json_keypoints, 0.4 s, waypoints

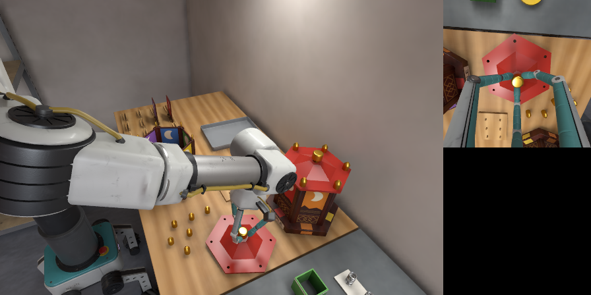R 505 -516 54, 0 0 -100, -87 50 1, 23, tips 0 -16 199, 16 8 199, -17 9 199. Camera 255 -837 674, 38 68 -63, 88 -48 1
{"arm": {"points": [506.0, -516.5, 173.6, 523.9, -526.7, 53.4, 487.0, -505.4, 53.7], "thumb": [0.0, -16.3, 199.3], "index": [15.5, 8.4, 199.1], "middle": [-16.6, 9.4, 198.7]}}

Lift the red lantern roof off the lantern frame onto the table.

{"arm": {"points": [505.8, -515.8, 168.1, 524.7, -526.4, 48.1, 486.8, -504.7, 48.1], "thumb": [0.0, -17.5, 199.3], "index": [16.6, 9.0, 199.1], "middle": [-17.8, 10.0, 198.7]}}
